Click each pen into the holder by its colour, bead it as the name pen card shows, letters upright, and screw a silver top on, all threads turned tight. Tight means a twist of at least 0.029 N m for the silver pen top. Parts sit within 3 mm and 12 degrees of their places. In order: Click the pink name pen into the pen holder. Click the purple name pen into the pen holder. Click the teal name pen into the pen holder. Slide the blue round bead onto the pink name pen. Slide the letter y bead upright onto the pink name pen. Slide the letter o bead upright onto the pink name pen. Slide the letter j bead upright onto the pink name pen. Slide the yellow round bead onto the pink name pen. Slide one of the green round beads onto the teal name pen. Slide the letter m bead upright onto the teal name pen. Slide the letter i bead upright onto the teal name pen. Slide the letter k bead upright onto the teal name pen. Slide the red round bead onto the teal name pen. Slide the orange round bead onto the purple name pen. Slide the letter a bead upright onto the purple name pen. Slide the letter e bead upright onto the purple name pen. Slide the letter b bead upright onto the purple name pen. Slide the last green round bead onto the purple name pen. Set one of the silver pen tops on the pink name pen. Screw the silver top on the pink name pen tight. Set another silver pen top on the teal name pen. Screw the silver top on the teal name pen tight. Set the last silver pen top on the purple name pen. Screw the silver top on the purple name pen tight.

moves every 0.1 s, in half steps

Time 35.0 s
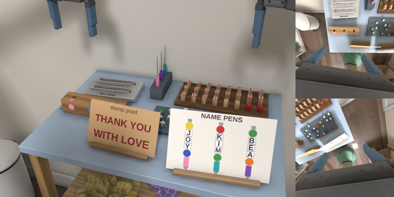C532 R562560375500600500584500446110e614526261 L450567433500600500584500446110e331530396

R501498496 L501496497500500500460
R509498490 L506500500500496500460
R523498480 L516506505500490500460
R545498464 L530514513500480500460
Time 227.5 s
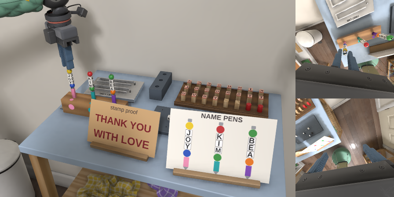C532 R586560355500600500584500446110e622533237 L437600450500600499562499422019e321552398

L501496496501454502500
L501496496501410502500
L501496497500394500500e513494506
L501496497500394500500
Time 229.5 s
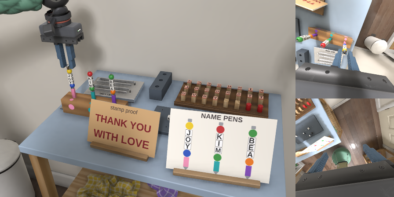C532 R586560356500600500584500446110e622533237 L437600450500600500402500521019e322544396

L501498497500394500500e515488506
L499496498500392500500
L499494498500390500500e514482504
L501496496500392500500
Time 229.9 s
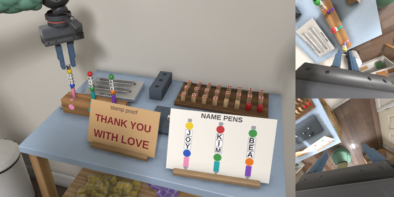C532 R586560355500600500584500446110e622533237 L437600450500600500419500442019e322542395

L501496496500394500500
L501496497500392500500e516484503
L501496497500394500500
L501496496501402502500
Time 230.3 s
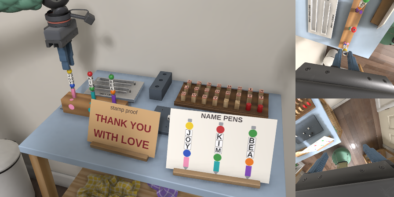C532 R586560356500600500584500446110e622533237 L437600450500600500477500403019e323540395

L499498496501440502500e515488506
L499496498500480500500
hold
L499498498500500500490
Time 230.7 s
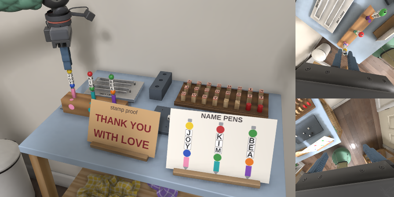C532 R586560355500600500584500446110e622533237 L437600450500600500514500401019e323538394

hold
hold
hold
hold
hold
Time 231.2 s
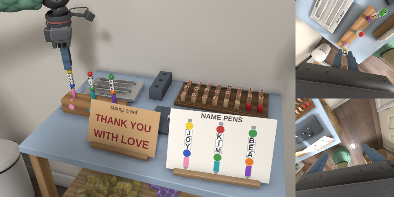C532 R586560355500600500584500446110e622533237 L437600450500600500514500401012e323538394

hold
hold
hold
hold
L501496497500546500500
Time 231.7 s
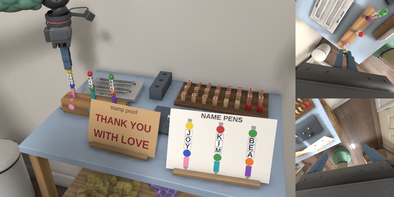C532 R586560355500600500584500446110e622533237 L437600450500600500514500401013e323538394

L501496497500592500500e512508511
L501496497500606500500
L501496496500610500500e510508509
L501496496500610500500
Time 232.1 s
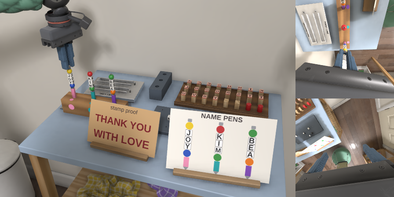C532 R586560356500600500584500446110e622533237 L437600450500600500434500425013e322541395

L501496497500610500500e510508509
L499496498500612500500
L499496496500608500500e510510509
L501496496502610499500
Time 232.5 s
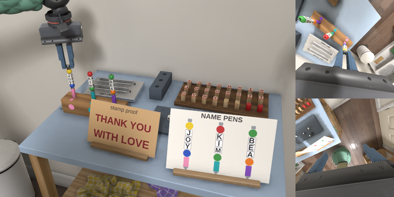C532 R586560355500600500584500446110e622533237 L437600450500600500401500489013e322544396

L501496497502608499500e511506509
L501496497500610500500
L501496497500610500500e511506509
L499496498500608500500
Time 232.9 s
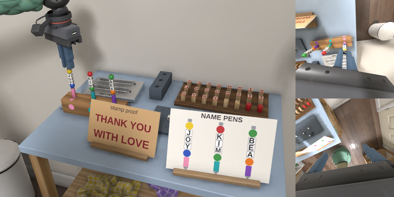C532 R586560355500600500584500446110e622533237 L437600450500600500432500573013e322546396

L499494496500610500500e511506509
L501494496500608500500
L501494497500610500500e510508509
L499494498500610500500
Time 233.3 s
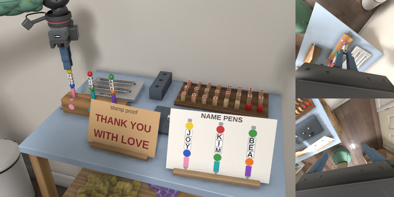C532 R586560356500600500584500446110e622533237 L437600450500600500509500600013e322548397

L501494497500610500500e511504509
L501494497500610500500
L501494497500610500500e513500508
L499494498500608500500
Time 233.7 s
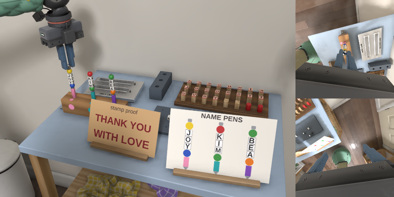C532 R586560356500600500584500446110e622533237 L437600450500600499580500560013e322550397

L499494496502610499500
L499494496502608499500e511506509
L501494497500610500500
L501494497501610502500e514502510
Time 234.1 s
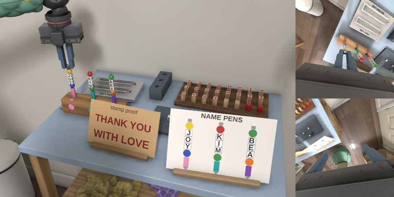C532 R586560355500600500584500446110e622533237 L437600450500600500598500482013e321552398

L501494497500610500500
L501494497500610500500e511500507
L499494498500602500510
L499494498502562499507
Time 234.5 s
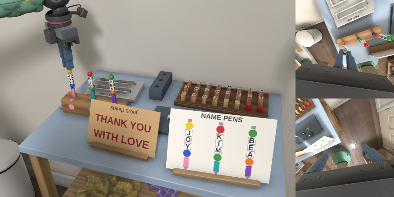C532 R586560355500600500584500446110e622533237 L437600450500600499558500419013e322553398

L501494497502522499500
hold
hold
hold
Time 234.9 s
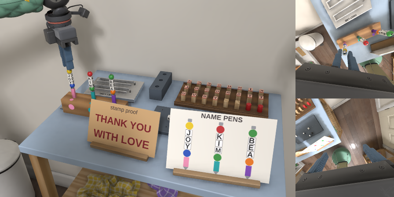C532 R586560355500600500584500446110e622533237 L437600450500600500555500416019e321553398

hold
L499498496
hold
hold
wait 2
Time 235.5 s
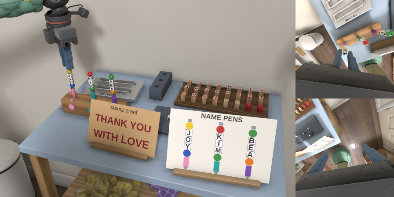C532 R586560356500600500584500446110e622533237 L437600450500600500555500416020e321553398

L501498497500492500500
L501498497500456500500
L501496497500418500500e513492506
L499496498500402500500
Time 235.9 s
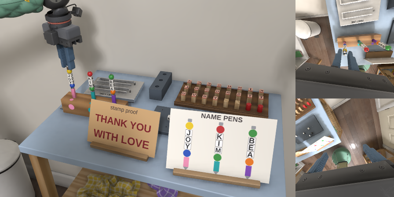C532 R586560356500600500584500446110e622533237 L437600450500600500578500438020e321553398

L499496498500398500500e512488504
L501496496500398500500
L501494496500400500500
L501496497500396500500e513492506
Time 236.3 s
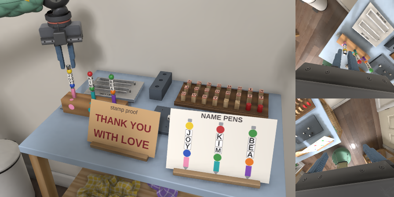C532 R586560355500600500584500446110e622533237 L437600450500600500599500511020e321551398

L501498497500396500500
L501496496500400500500e512488504
L499496496500400500500
L501494497500398500500e512488504
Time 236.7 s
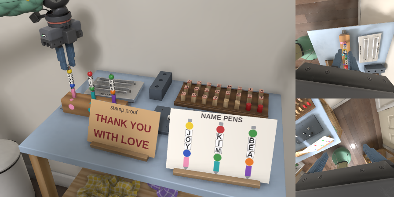C532 R586560355500600500584500446110e622533237 L437600450500600500555500583020e321550397

L501496497500398500500
L501496497500398500500
L499498498500398500500e512490504
L499496498500396500500
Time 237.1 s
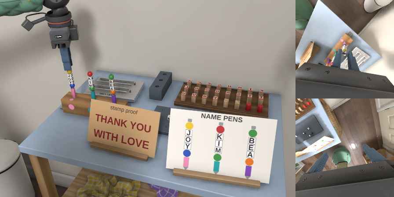C532 R586560356500600500584500446110e622533237 L437600450500600500490500600020e322548397

L501494497500398500500e512488504
L501496496500396500500
L499496496501398502500e512488504
L499498498501398502500
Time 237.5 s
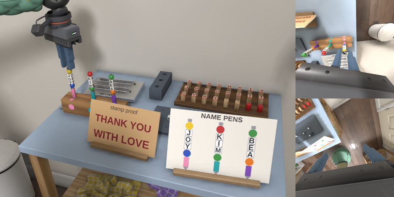C532 R586560355500600500584500446110e622533237 L437600450500600500417500556020e322546396

L501496497500396500500e512488504
L501496497500400500500
L501494497500398500500e514484504
L501496496500398500500
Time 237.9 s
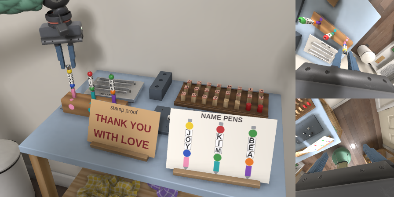C532 R586560356500600500584500446110e622533237 L437600450500600500400500491020e322544396

L499496496500398500500
L499496498501400502500e515488506
L501496497501400502500
L501496497500398500500e511504509
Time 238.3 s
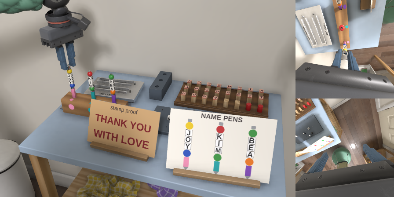C532 R586560355500600500584500446110e622533237 L437600450500600500435500424020e322542395

L501496497500398500500
L499498498500398500500
L501496496500404500500
L499496496500440500500
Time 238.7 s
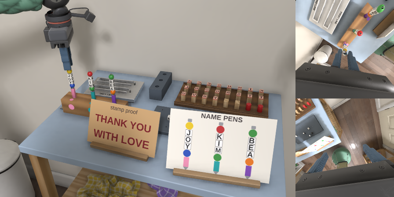C532 R586560356500600500584500446110e622533237 L437600450500600500511500401020e322543395

hold
L501496497500498500500
L501498497500500500490
hold
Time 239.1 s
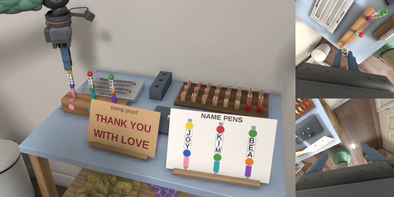C532 R586560355500600500584500446110e622533237 L437600450500600500514500401016e322543396

hold
hold
hold
hold
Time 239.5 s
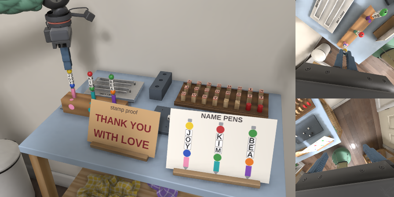C532 R586560355500600500584500446110e622533237 L437600450500600500514500401013e322543396

L501496497500546500500e515494508
L501496497500592500500
L499496496502606499500
L499496496502610499500e511506509
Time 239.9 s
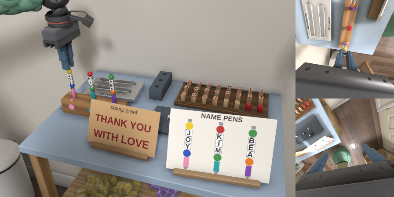C532 R586560356500600500584500446110e622533237 L437600450500600500451500413013e322545396

L501496497500608500500
L501496497500608500500
L499496498500608500500e510510509
L499494498502610499500
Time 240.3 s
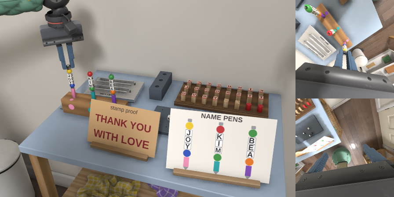C532 R586560356500600500584500446110e622533237 L437600450500600500403500478013e322546396

L501494497502610499500e511504509
L501494496500610500500
L501494496500610500500
L499494498502608499500e511502507
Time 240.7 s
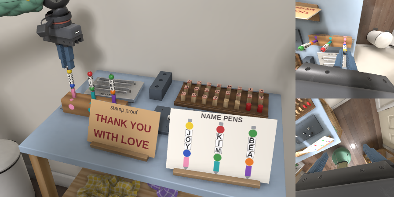C532 R586560356500600500584500446110e622533237 L437600450500600499419500558013e322549397

L501494497502608499500
L501494497500606500500
L499496498500606500500e511506509
L499496498500610500500
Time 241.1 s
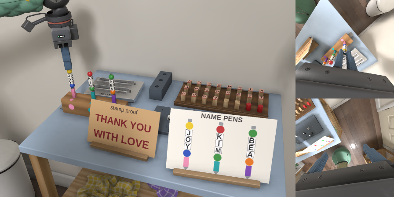C532 R586560356500600500584500446110e622533237 L437600450500600500487500599013e321550397

L501496496500608500500
L501496497500610500500e511504509
L501496497502610499500
L501496496502608499500e511502507
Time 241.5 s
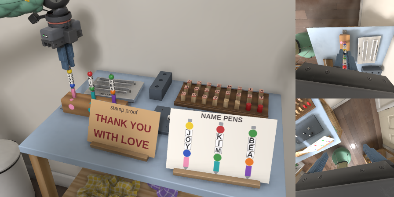C532 R586560356500600500584500446110e622533237 L437600450500600500557500582013e321552398

L499496498500610500500
L499496498500610500500
L501496497500608500500e511504509
L501496496500610500500
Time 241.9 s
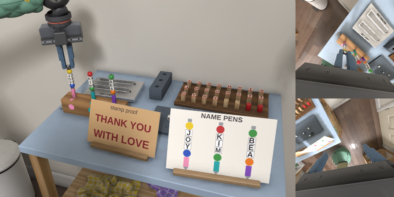C532 R586560356500600500584500446110e622533237 L437600450500600500599500513013e321553398

L501496496500608500500e513500508
L499496498500610500500
L499496498502610499500
L499496498502602499510e513502508
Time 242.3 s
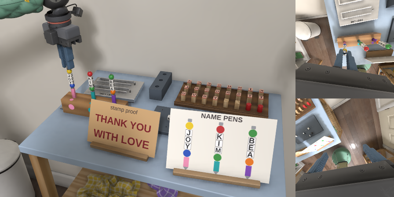C532 R586560355500600500584500446110e622533237 L437600450501600500570499429013e321555398

L499496498501564502507
hold
hold
hold
L501496496
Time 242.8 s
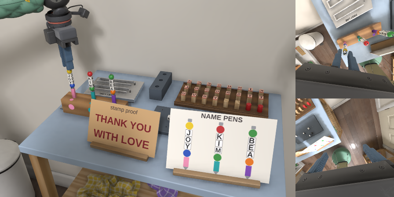C532 R586560355500600500584500446110e622533237 L437600450500600500556500417020e322554398

hold
hold
hold
L501478497
L509460495500496500500
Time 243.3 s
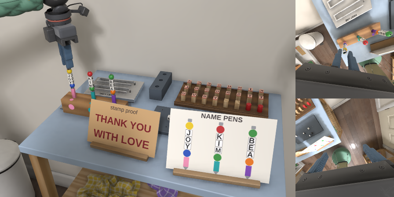C532 R586560356500600500584500446110e622533237 L437598450500600500556500417020e322554398

L533456485500486500500
L559464476500474500500
L574478471500466500500
L580494469500464500500e569472529
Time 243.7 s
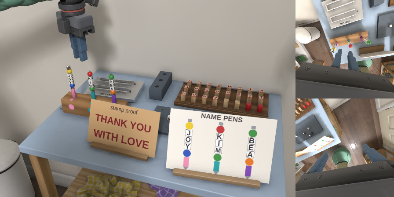C532 R586560355500600500584500446110e622533237 L450592446500600500572500431020e330549402

L580502469500462500500e568474528
L580500469502462499500e572474526
L580502467500464500500e574478526
L581502466499464498500e578480524
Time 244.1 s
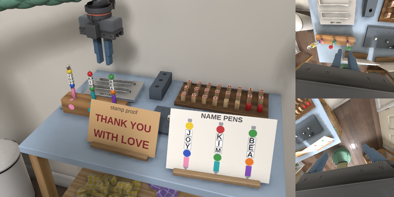C532 R586560355500600500584500446110e622533237 L468593439500600500589500454020e344543407

L578510469500464500500e577482522
L580518469500462500500
L578532469500462500500
L580544469501462497500
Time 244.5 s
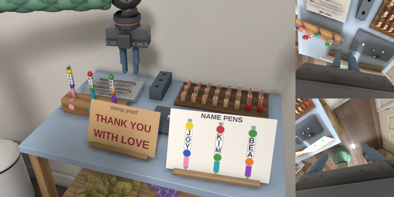C532 R586560355500600500584500446110e622533237 L484598434499600500598501478020e359540412

L578550469501464497500e585502520
L576550470500464500500e588500517
L576550470500464500500e590508516
L578552467499464498500e594514515
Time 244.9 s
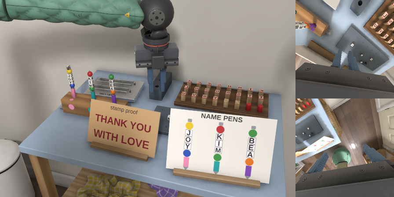C532 R587560355500600500584500446110e622533237 L504611427499600500600501509020e377539415

L578550469501464497500e590514512
L578552469502462499500e596516510
L576550470500464500500e595518506
L573550471499466498500
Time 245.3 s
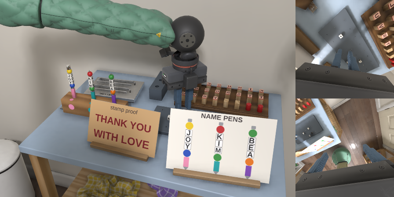C532 R587560355500600500584500446110e622533237 L522624420499600500593501537020e396541417

L554542480501474497500
L532530487502484499500
L511514494499492498500
hold
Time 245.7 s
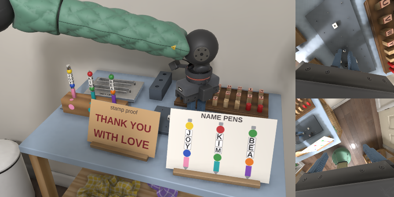C532 R587560355500600500584500446110e622533237 L528630418500600500588500547020e405544417

hold
hold
hold
hold
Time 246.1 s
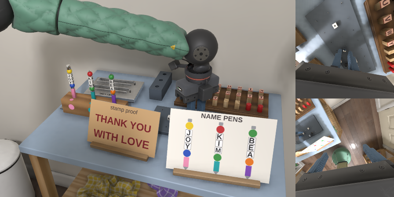C532 R587560355500600500584500446110e622533237 L528629418500600500588500547020e405544417

hold
L496498501
hold
hold
hold
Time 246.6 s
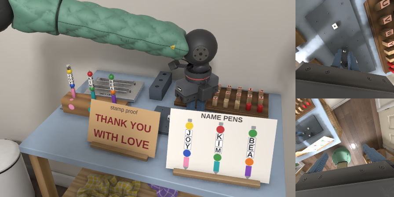C532 R587560355500600500584500446110e622533237 L528630418500600500588500547020e405544417

L497506499
L497516499
L497520499
L497518499
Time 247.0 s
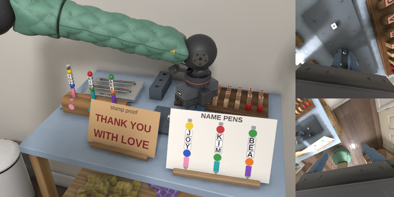C532 R587560355500600500584500446110e622533237 L528633418500600500588500547020e405546418

L497510499
hold
hold
L497498499500500500480
